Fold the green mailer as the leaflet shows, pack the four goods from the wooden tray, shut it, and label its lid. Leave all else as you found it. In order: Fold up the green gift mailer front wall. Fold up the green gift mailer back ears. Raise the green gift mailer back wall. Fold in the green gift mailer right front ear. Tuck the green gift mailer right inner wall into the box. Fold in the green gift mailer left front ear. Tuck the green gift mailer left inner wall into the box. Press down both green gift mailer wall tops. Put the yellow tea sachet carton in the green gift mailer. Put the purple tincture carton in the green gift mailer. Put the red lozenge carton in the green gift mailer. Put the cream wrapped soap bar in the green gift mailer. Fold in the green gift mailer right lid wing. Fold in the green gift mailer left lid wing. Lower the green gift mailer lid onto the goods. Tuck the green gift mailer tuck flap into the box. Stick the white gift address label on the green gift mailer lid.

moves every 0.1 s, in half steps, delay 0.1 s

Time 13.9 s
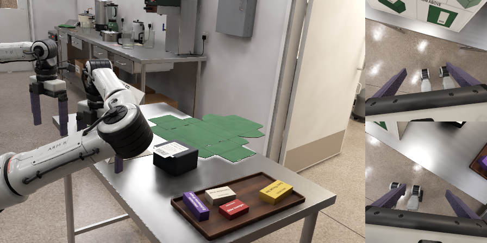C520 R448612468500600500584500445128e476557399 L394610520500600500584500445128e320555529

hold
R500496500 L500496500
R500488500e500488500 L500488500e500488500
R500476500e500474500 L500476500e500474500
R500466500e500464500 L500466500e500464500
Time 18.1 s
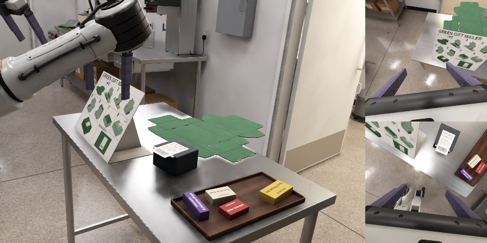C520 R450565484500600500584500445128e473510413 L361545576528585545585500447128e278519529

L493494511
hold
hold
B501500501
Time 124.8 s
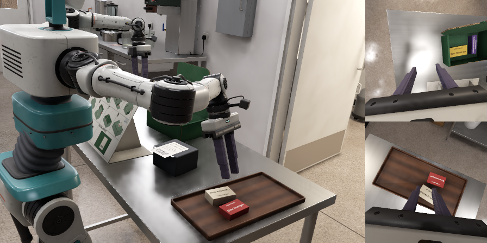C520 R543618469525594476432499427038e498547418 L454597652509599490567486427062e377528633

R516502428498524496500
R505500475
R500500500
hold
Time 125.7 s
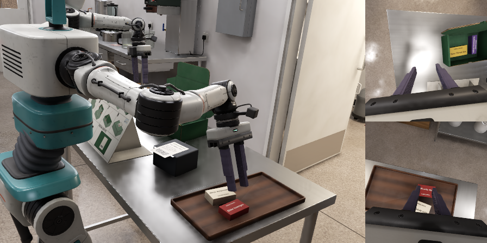C520 R546619456523593471422500438038e491551412 L454597652509599490567486427062e377528633

R498532500500500500540
R496532500500500500540
R496532500500500500530
R498538500
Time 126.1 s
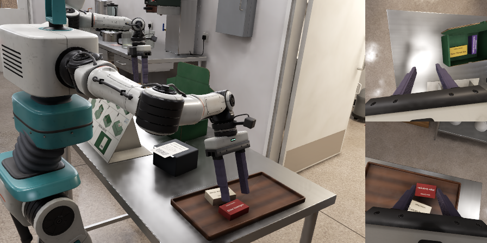C520 R545626456523593470422500438077e492551412 L454597652509599490567486427062e377528633

R500542500
R500536500
R500524500
R500512500
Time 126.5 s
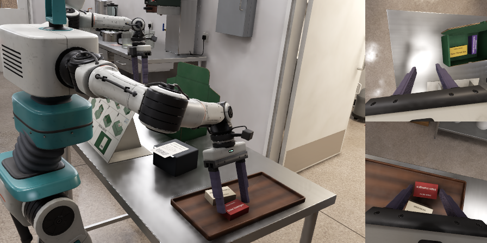C520 R545635456523593470421499438086e493550414 L454597652509599490567486427062e377528633

hold
R500500500
hold
R500498500500500500497
hold
R500500500
hold
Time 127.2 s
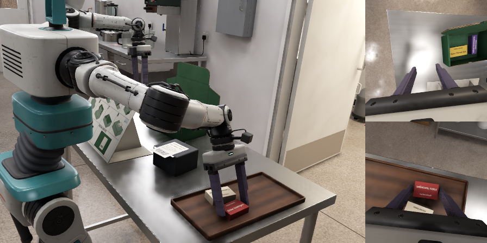C520 R545636456523593471422500438086e493550414 L454597652509599490567486427062e377528633

hold
R500500500500500500497
hold
R500500500500500500497
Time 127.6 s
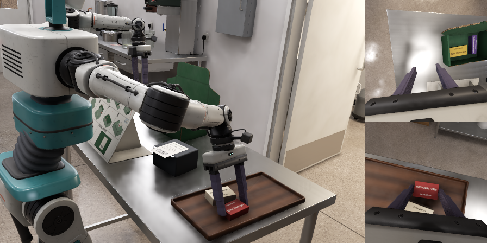C520 R545636456523593471422500438080e493550414 L454597652509599490567486427062e377528633

hold
R500500500500500500497
hold
R500500500500500500497
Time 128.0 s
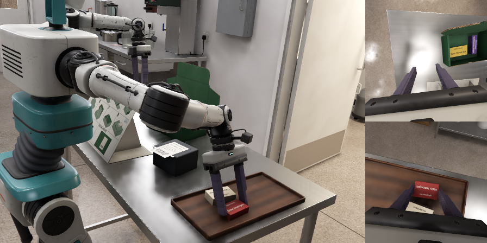C520 R545636456523593471422500438075e493550414 L454597652509599490567486427062e377528633

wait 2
R500492500
R500448504500498500500
R500406516500494500500
R496414555500482500500
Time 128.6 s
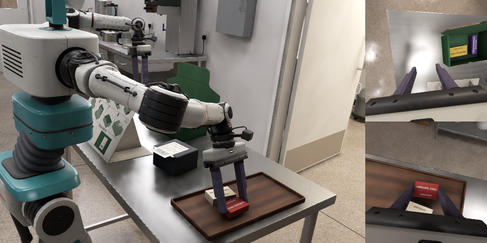C520 R545634456523593470422499438074e492550413 L454597652509599490567486427062e377528633

R494446593500468500500
R495472617500460500500
R494488625500458500500e556470570
R495496629500458500500e557466580
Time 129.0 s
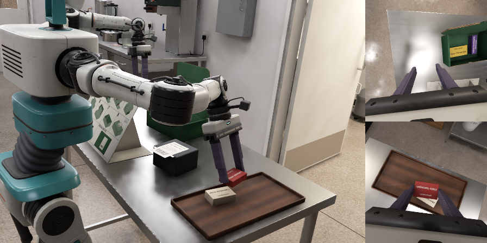C520 R544618474529593477437500422074e499547419 L454597652509599490567486427062e377528633

R495496629500456500500e552470585
R492496628500456500500e544476586
R490496628502458500500e536476587
R492496628502458500500
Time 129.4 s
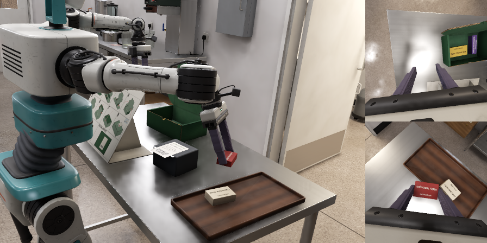C520 R543617502535593486466499406074e511540438 L454597652509599490567486427062e377527633

R492494628502456500500
R490494628502456500500
R490494628502458500500
R490494628502458500500
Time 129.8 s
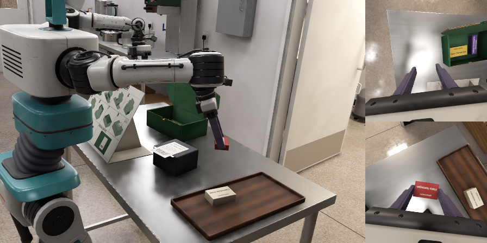C520 R541616527537593497494500400074e517537458 L454597652509599490567486427062e377528633

R490496628500458500500
R490496628500458500500e494494593
R486494628502458500500
R478494623502462500500
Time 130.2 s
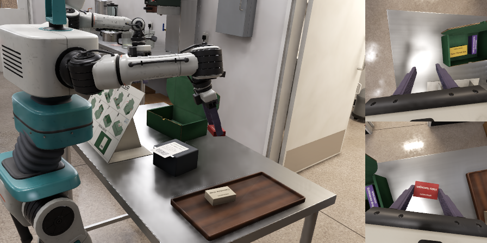C520 R539615559535593510529499404074e517536479 L454597652509599490567486427062e377528633

R465496621502468500500
R453496616502472500500
R442498609502478500500
R433498604502484498500
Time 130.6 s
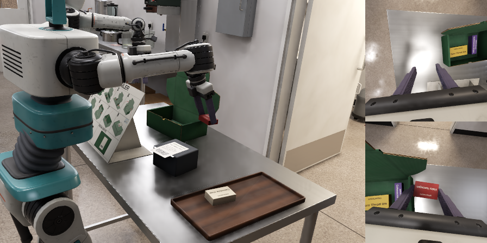C520 R531614586531593519553500415074e512538499 L454597652509599490567486427062e377528633

R427498601502486498500
R423500599502486500500
R424500597502488500500
R428498593502488500500
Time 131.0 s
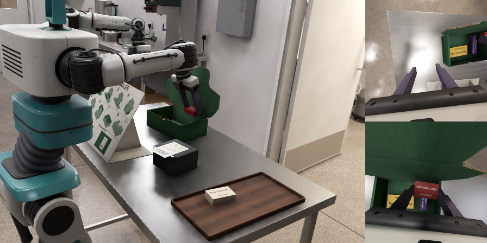C520 R518614606529593522561500421074e501541519 L454597652509599490567486427062e377528633

R435498582502490500500
R461500549502494500500
R488500515
hold
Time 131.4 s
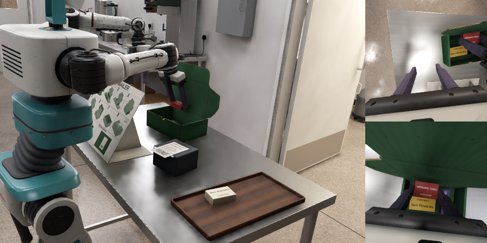C520 R502614626527593525568500426074e486544534 L454597652509599490567486427062e377528633

hold
hold
hold
R504500502
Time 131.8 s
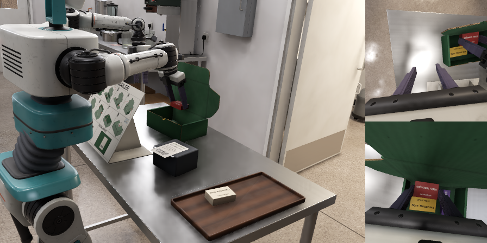C520 R503614626527593525568500427074e486544534 L454597652509599490567486427062e377528633

hold
hold
hold
hold
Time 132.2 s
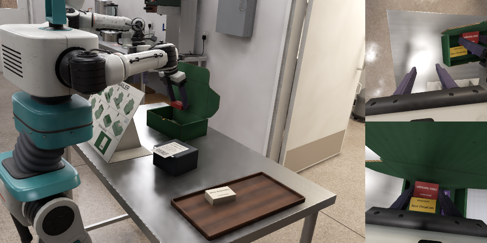C520 R503614626527593526568500426074e486544534 L454597652509599490567486427062e377528633

R502538500
R502578502
R500594502
R500586500
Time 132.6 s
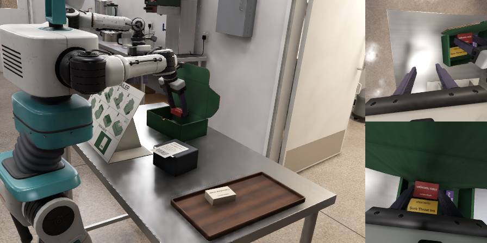C520 R503623626527593525568500426074e485549535 L454597652509599490567486427062e377528633

R500560498
R500530500
R500510502
hold
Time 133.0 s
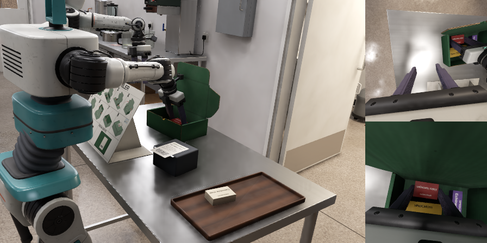C520 R503637626527593526568500426074e483556536 L454597652509599490567486427062e377528633

hold
R500500498500500500508
hold
hold
hold
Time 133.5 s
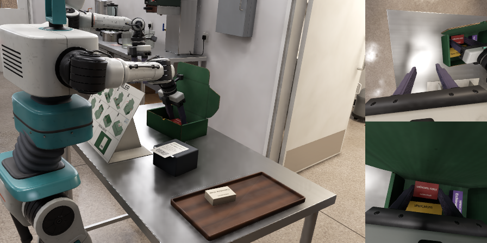C520 R503637626527593526568500427074e483557536 L454597652509599490567486427062e377528633

hold
hold
R500490500
R500446502
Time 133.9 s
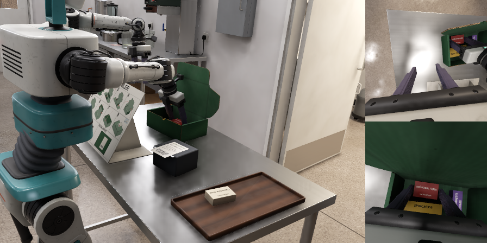C520 R503637626527593526568500426082e483557536 L454597652509599490567486427062e377528633

R504402498
R519400474500504500500
R540424445498508500500
R562460423498510502500
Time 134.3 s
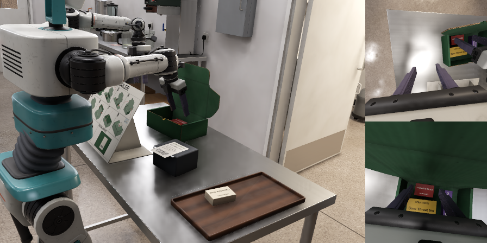C520 R505620624528593525567500426082e488547532 L454597652509599490567486427062e377528633

R574488407498514502500
R579502398498514502500
R577502399498514502500
R573502397498518502500e549482414
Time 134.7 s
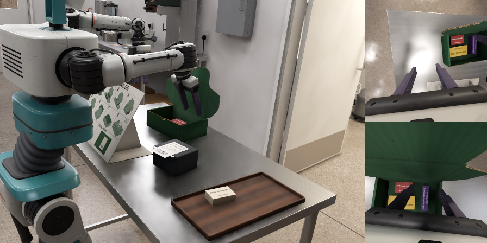C520 R518615607529593523561500421082e504541515 L454597652509599490567486427062e377528633

R568502394498522502500
R558502387498528502500
R545502380498534504500
R526502374498544504500
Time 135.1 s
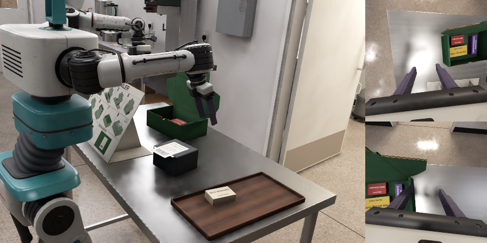C520 R533615584531593518548501412082e514537495 L454597652509599490567486427062e377528633

R512504372496552504500
R503504371497554506500
R501504369499556506500
R501504369499556506500
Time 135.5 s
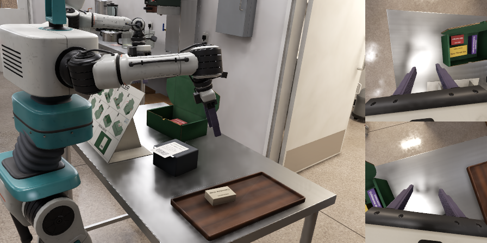C520 R538616552532595505511502401082e517536476 L454597652509599490567486427062e377528633

R499504369499556506500
R499504369499556506500e488502413
R500504371499556506500
R500504371499558506500
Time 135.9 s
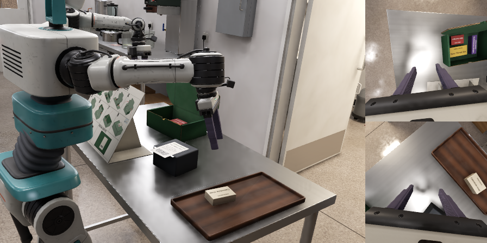C520 R538617524527596493469502405082e516537455 L454597652509599490567486427062e377528633

R500504371501558506500
R498502371503556506500
R498502373502556504500
R498502373502558504500
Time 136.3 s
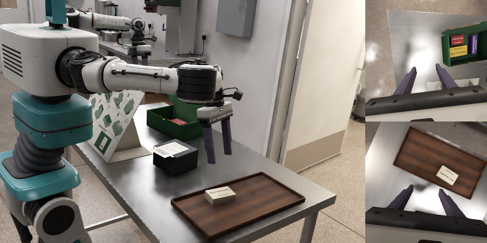C520 R537617495518597485431501427082e508542433 L454597652509599490567486427062e377528633

R499504383502554504500
R498504428500532502500
hold
R502498500498500500500
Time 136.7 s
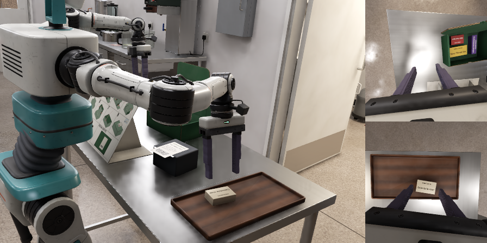C520 R536618472509598482410501457082e497547417 L454597652509599490567486427062e377528633

hold
R500502502498500500509
R500518502
R500536502
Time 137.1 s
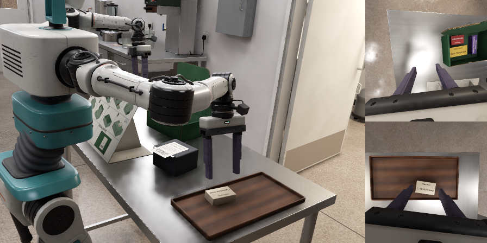C520 R537618472509598481410500457082e497547417 L454597652509599490567486427062e377528633

R500542500
R500542500
R500548502
R500552502
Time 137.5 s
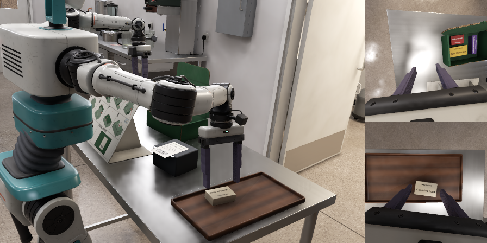C520 R537626472509598481410500457091e498547419 L454597652509599490567486427062e377528633

R500540500
R500524500
R500512500
hold
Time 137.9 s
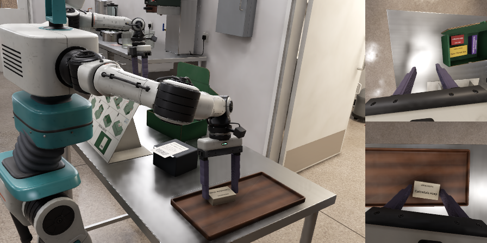C520 R537635472509598481410500457091e500548420 L454597652509599490567486427062e377528633

hold
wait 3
R498500500
hold
hold
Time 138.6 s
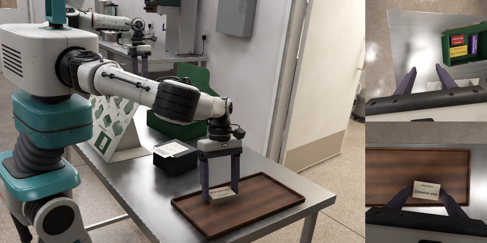C520 R537636472509598481410500457091e500548420 L454597652509599490567486427062e377528633

hold
R500500500500500500497
hold
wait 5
R500500500500500500497
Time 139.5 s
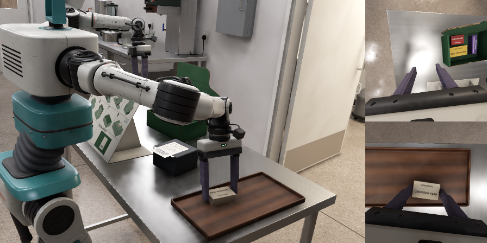C520 R536636472509598481410500457088e499548420 L454597652509599490567486427062e377528633

hold
R500500500500500500497
hold
R500500500500500500497
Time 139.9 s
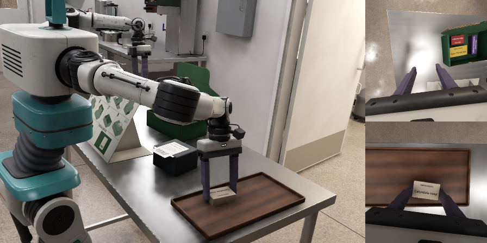C520 R536636472509598481410500457082e499548420 L454597652509599490567486427062e377528633

hold
R500500500500500500497
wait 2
R500472502500498500500
R500424504
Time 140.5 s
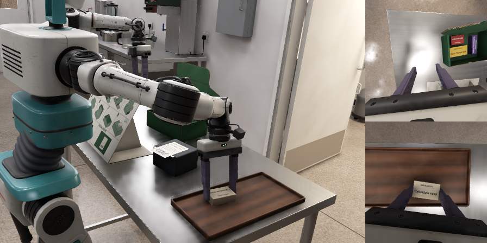C520 R536635472509598481410500457080e499548420 L454597652509599490567486427062e377528633

R503406528500488500500
R504428568500472500500
R507458600500458500500e548468565 Le502500500
R509482616500452502500
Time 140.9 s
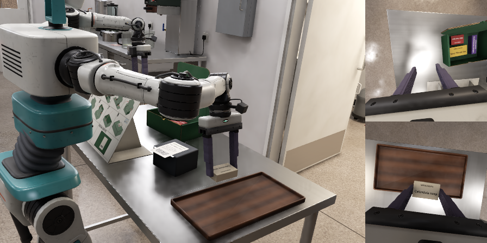C520 R537619482512598483417501444080e501546422 L454597652509599490567486427062e377528633

R510490620500450500500
R506496622500448500500
R502496623500446500500
R496496621500446500500
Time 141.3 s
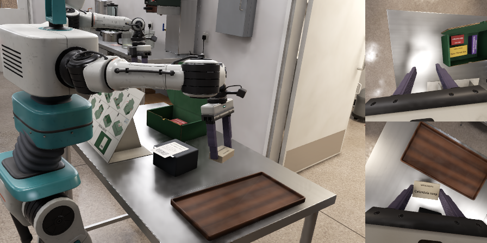C520 R539617509517598488445500416080e512539441 L454597652509599490567486427062e378528633

R489494618502446500500
R485494614502444500500
R483494613502444500500e507488582
R481494613502444500500e503490578
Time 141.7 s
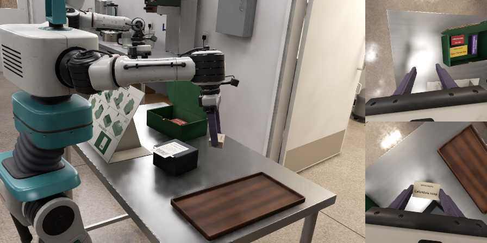C520 R537616532520598495479499402080e517537461 L454597652509599490567486427062e378528633

R481494613502444500500e499498581
R478496611502444500500e495502579
R472494610502446500500e489500582
R464494613502450498500
